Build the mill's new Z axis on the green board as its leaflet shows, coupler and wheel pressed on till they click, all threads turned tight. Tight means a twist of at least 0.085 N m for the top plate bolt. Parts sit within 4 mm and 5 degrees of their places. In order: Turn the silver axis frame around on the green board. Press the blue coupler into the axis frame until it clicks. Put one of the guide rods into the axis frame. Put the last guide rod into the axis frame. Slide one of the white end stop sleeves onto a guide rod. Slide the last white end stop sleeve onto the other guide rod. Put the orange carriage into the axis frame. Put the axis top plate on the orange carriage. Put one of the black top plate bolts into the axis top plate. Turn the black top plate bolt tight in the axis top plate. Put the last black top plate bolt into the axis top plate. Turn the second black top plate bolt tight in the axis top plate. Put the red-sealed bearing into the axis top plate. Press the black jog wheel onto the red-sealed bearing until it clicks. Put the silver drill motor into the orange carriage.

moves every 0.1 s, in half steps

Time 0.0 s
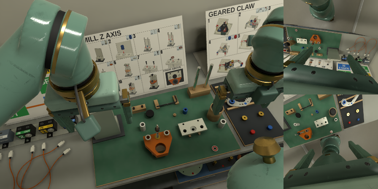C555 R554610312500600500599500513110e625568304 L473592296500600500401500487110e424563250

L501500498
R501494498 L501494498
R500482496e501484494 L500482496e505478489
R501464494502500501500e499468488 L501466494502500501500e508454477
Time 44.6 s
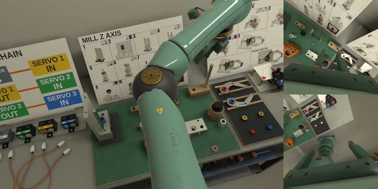C555 R625581322501600499600499503110e684542282 L543625371487598517581501558034e502580308

L581534541501526499500
L558536531503514500500
L531532517504506499500
L511520509504502499500
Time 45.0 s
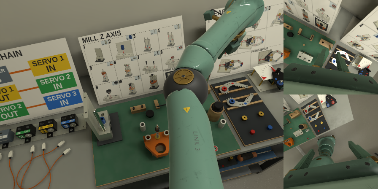C555 R626581323500600499600500503110e684542282 L556632377490598519588500547034e518585310

hold
hold
L499500499
hold
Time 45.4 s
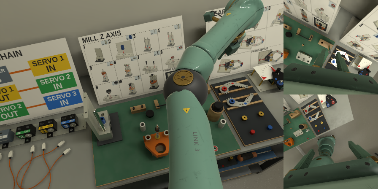C555 R626581322500600499600500503110e684542282 L556633378490598519588500547034e518585310

hold
hold
L499506499
L499518499
L499534499
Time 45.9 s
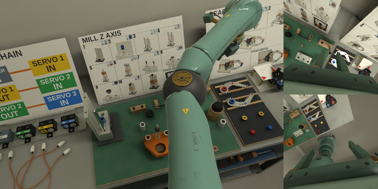C555 R626581322500600499600500503110e684542282 L556635377490598519588500547034e518586310

L499542499501500501500
L499540499
L499530499
L499522499
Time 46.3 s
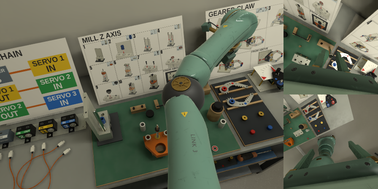C555 R625581323500600499600500503110e684542282 L556642377489597520588500547034e517591310

L499516499
L499510499
hold
hold
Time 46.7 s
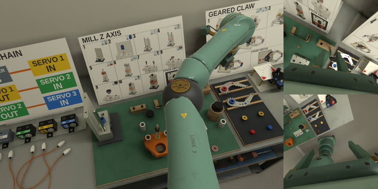C555 R625581323500600499600500503110e684542282 L556645377489597520588500547034e517592309

L501498499500500500466
hold
hold
hold
